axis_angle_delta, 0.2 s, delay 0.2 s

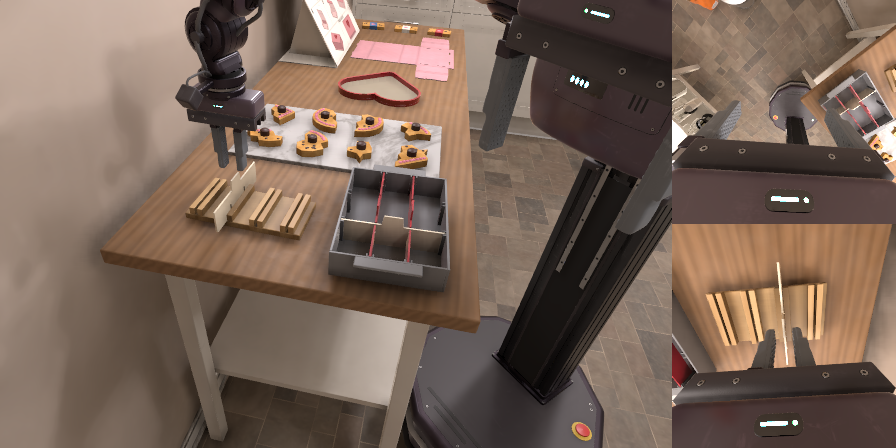R 568 -335 103, 0 0 -100, 69 -72 0, 22. L 489 152 330, 0 0 -100, 0 -100 0, 110. Base. Camera 777 297 493, -44 -65 -63, -85 53 4

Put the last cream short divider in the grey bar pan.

right position: -0.1 0.0 -3.5; rotation: 0.08 0.11 -0.99 0.5
left position: 0.0 0.0 0.0; rotation: -0.64 -0.76 0.08 0.1
base: 0.0 0.0 0.0
